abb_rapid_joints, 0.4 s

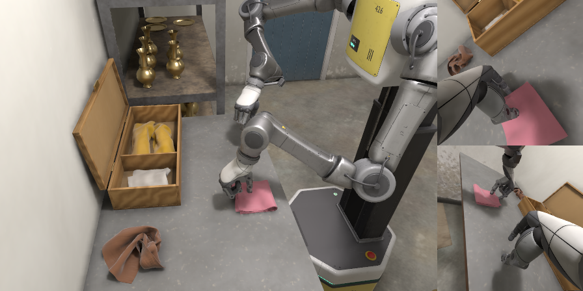R joints 61 48 -98 125 11 -48 73, 489 -21 82, 4 6 -100, 67 74 7, 21, tips 14 25 134, 16 77 135, 7 47 80, -11 43 72. L joints 17 21 -18 107 19 -99 28, 561 259 32, -34 0 -94, -94 -1 34, 21, tips 14 -25 134, 16 -77 136, 7 -47 77, -11 -44 69. Torso joints 788. Base. Camera 710 924 742, -9 -78 -61, -99 12 0
T_ROB_R: MoveAbsJ [60.5,48.1,-98.1,125.3,11.4,-48.1,72.8], vmax, fine, tool0;
T_ROB_R: g_MoveTo 20.7;
T_ROB_R: Set_thumb [14.4,25.1,134.1];
T_ROB_R: Set_index [16.1,76.7,135.3];
T_ROB_R: Set_middle [7.1,47.4,79.7];
T_ROB_R: Set_ring [-10.7,43.2,71.8];
T_ROB_L: MoveAbsJ [17.4,21.3,-18.1,107.2,19.2,-99.5,27.9], vmax, fine, tool0;
T_ROB_L: g_MoveTo 21.0;
T_ROB_L: Set_thumb [14.3,-24.8,134.0];
T_ROB_L: Set_index [16.3,-77.2,135.8];
T_ROB_L: Set_middle [7.2,-46.7,77.1];
T_ROB_L: Set_ring [-11.0,-44.0,69.2];
Set_torso [788.1];
Set_base [0.0,0.0,0.0];

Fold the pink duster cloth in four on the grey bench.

T_ROB_R: g_MoveTo 21.1;
T_ROB_R: Set_thumb [14.7,25.0,134.1];
T_ROB_R: Set_index [16.0,76.7,135.2];
T_ROB_R: Set_middle [7.1,47.4,79.9];
T_ROB_R: Set_ring [-10.7,43.6,71.7];
T_ROB_L: MoveAbsJ [17.5,21.3,-18.1,107.3,19.2,-99.6,28.0], vmax, fine, tool0;
T_ROB_L: g_MoveTo 23.5;
T_ROB_L: Set_thumb [14.0,-23.0,134.3];
T_ROB_L: Set_index [16.3,-78.3,135.4];
T_ROB_L: Set_middle [6.7,-46.7,79.7];
T_ROB_L: Set_ring [-10.8,-43.2,70.7];
Set_base [-0.1,0.0,0.0];
